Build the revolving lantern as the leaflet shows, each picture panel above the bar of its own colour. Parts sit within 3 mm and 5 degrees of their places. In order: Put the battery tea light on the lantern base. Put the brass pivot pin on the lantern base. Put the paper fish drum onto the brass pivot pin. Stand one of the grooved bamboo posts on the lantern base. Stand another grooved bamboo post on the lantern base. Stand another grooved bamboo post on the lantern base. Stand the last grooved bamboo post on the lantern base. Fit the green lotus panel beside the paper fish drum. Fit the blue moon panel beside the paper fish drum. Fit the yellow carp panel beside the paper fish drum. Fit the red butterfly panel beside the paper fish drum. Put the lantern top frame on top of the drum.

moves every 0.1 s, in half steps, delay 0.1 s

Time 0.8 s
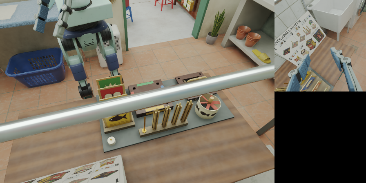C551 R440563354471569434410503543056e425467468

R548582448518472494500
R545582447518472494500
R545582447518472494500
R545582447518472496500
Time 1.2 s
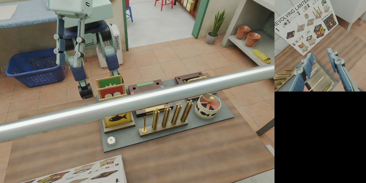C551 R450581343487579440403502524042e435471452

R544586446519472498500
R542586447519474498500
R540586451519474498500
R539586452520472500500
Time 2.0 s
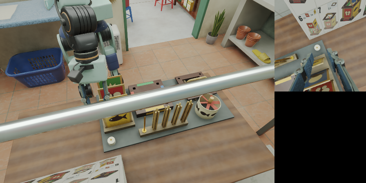C551 R468619321505594467401500484042e431497408

R524584469514482502500
R516576475
R511558484
R507536492
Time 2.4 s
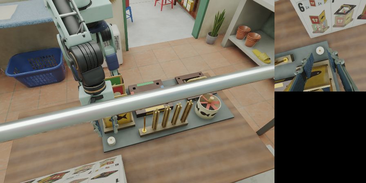C551 R472637315507597476404500474042e431517394

R502518496
hold
hold
hold
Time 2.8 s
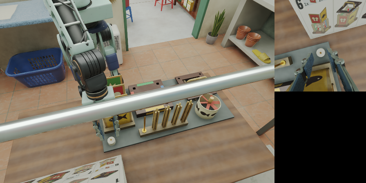C551 R473641314507597475403500474042e432521392

hold
R500512500
R500526497
R502540496
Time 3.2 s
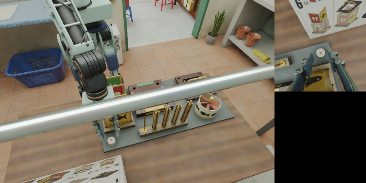C551 R473642314507597475403500474042e432521392

R502542496
R502532496
R500518497
R500508500
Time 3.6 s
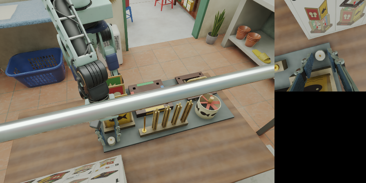C551 R473650313507597475403500474042e433527390

hold
hold
R500500500500500500460
R500502500500500500460
R500500500500500500460
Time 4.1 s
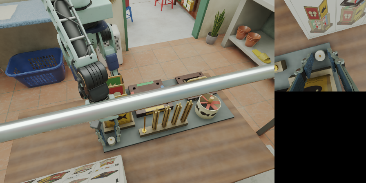C551 R473650313507597475403500474038e433528390

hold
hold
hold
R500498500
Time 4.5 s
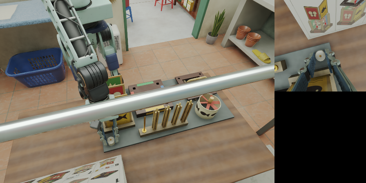C551 R473650313507597475403500474028e433528390

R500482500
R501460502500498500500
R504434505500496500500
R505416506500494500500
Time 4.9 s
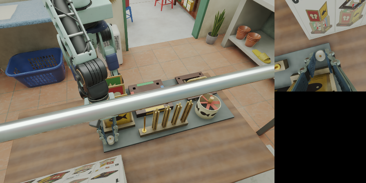C551 R473646313507597475404500473029e433525391

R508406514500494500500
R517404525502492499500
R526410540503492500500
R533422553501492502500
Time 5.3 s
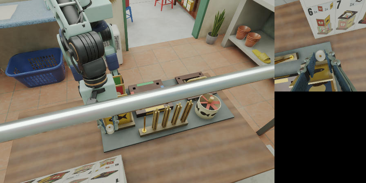C551 R475626317509596475405501469029e429512397

R544438567500492500500
R550456578501492502500e523446546
R554478582503492500500e529458541
R558494584503492500500
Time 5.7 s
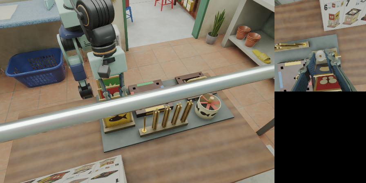C551 R484613331510596475407500463028e432498407

R556508585502492499500
R554520582500492500500
R553536581501492502500
R549548573501492502500
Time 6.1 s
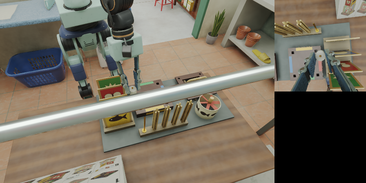C551 R496614349511596476410500457028e439492414

R539568560502492499500
R529578543502494499500
R519578528502494499500
R511564514500494500500
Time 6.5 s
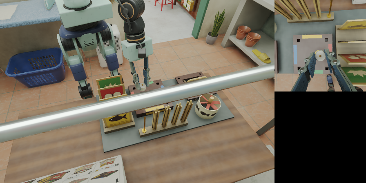C551 R505628363512597478412500452028e449496414

R502546506
R500530503
R500514500
hold
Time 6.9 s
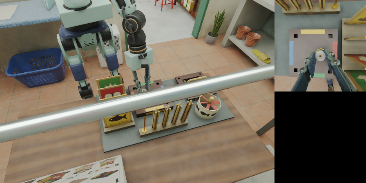C551 R506639365513597478413500450028e454501412

hold
hold
R500502500
R499506498499498498500
R499510498
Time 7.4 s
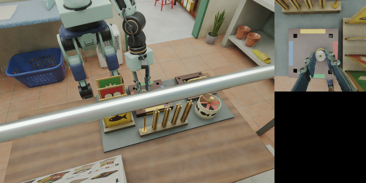C551 R506640365513597478413500450028e455502412

R500510500
R500508500
R500508500
R500508500
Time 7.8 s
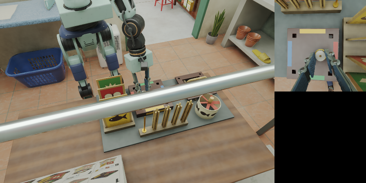C551 R506641364514597478414500449028e455503411

R500508500
R500506500
hold
hold
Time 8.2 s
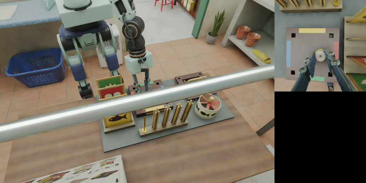C551 R506643364514597478414501449028e456504411

R500500500500500500512
hold
hold
hold
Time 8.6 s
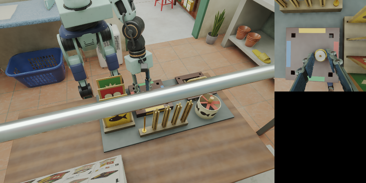C551 R506643364514597478414501449041e456504411

hold
R498486501
R498468501500500500482
R498450494496500498500
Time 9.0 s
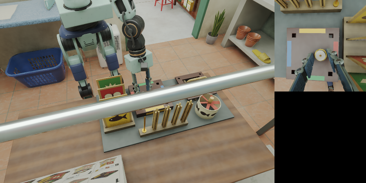C551 R506641364514597478414501449040e456503411

R495442481488500494500
R493438455481500489500
R492442431477500487500
R490448409475502487500
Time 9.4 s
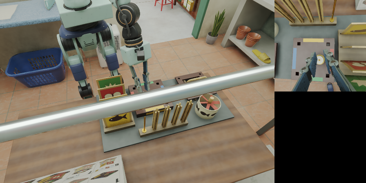C551 R505628357519593468414500449022e452495417

R492456402475500487500
R494466401475500487500
R492478405476500486500
R498496423480500488500
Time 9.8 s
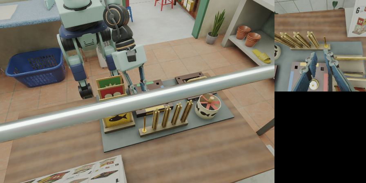C551 R503619334530581450414500450022e456495419

R503516445483500491500e564540501
R507530464488500494500e560544499
R507538477e545542493
R507536487e531534491
